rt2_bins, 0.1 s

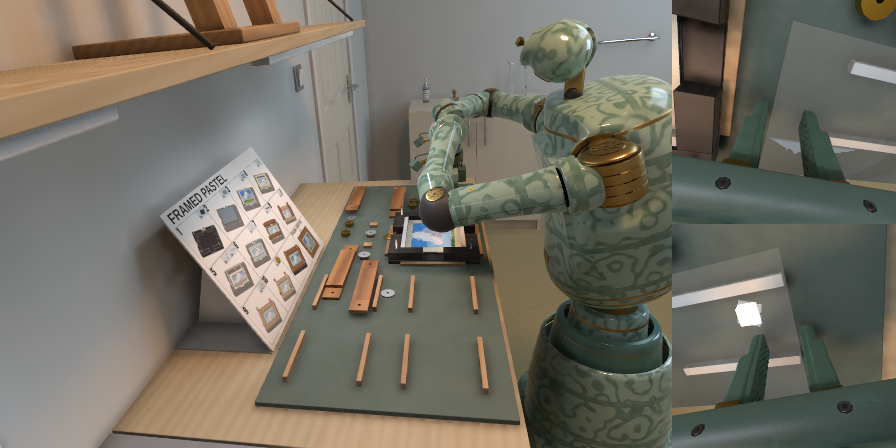R 401 -245 31, 3 12 -99, 2 -99 -12, 29. L 399 -86 30, -1 -10 -100, 1 -99 10, 29. Base. Camera 414 1149 531, 22 -89 -40, -98 -19 -10

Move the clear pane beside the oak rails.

0 128 130 128 128 128 128 185 128 126 128 128 128 128 186 128 128 128
